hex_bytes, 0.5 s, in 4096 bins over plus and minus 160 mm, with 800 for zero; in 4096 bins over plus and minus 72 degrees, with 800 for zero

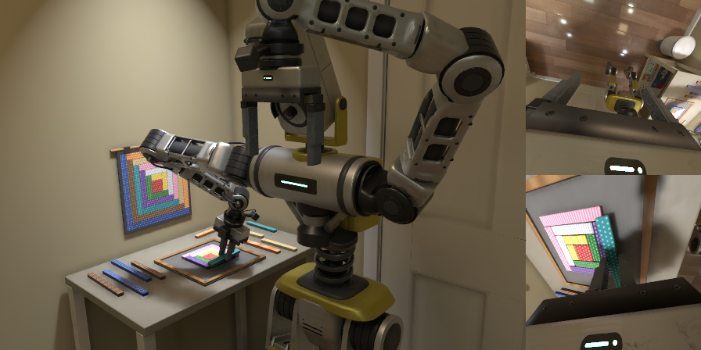R -138 580 1392, -26 94 20, 75 33 -57, 19. L 23 118 660, 0 100 0, -72 0 69, 110. Base. Camera 628, -1 22 97, 100 3 0

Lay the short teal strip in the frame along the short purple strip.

87181981680982C881FFF800800800800800800000800800800
